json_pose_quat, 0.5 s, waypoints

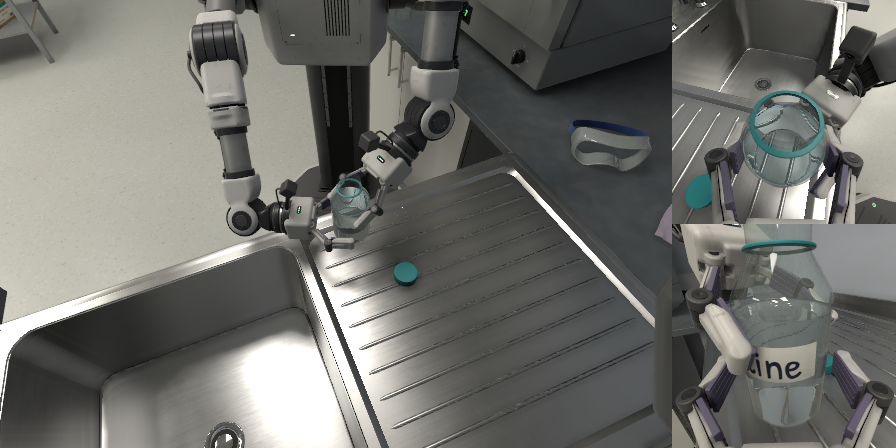R 639 139 91, -4 100 0, 100 4 0, 96. L 645 124 130, 55 -62 -56, -74 -67 0, 70. Camera 1077 194 685, -58 -13 -81, -13 99 -6
{"right": {"position": [0.639, 0.139, 0.091], "rotation": [0.509, -0.491, -0.509, -0.491], "gripper": 0.096}, "left": {"position": [0.645, 0.124, 0.130], "rotation": [0.190, 0.806, -0.361, 0.429], "gripper": 0.070}}

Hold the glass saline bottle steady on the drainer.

{"right": {"position": [0.639, 0.140, 0.090], "rotation": [0.508, -0.491, -0.508, -0.492], "gripper": 0.057}, "left": {"position": [0.645, 0.124, 0.131], "gripper": 0.060}}
